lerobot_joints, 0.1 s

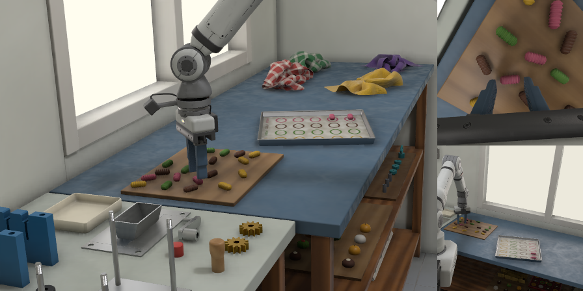R joints 10 54 85 0 41 -30, 669 -102 39, -1 0 -100, 35 -94 -1, 41. Torso joints 543. Base. Camera 609 1238 490, 1 -96 -29, -100 0 -5
{"j1.pos": 9.6, "j2.pos": 54.2, "j3.pos": 84.7, "j4.pos": 0.2, "j5.pos": 41.5, "j6.pos": -30.5, "grip.pos": 37, "t1.pos": 543.3, "forward.pos": 0.0, "left.pos": 0.0, "turn_left.pos": 0.0}

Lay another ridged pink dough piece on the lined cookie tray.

{"j1.pos": 9.7, "j2.pos": 55.5, "j3.pos": 84.5, "j4.pos": 0.2, "j5.pos": 40.3, "j6.pos": -30.5, "grip.pos": 37, "t1.pos": 543.4, "forward.pos": -0.1, "left.pos": 0.0, "turn_left.pos": 0.0}
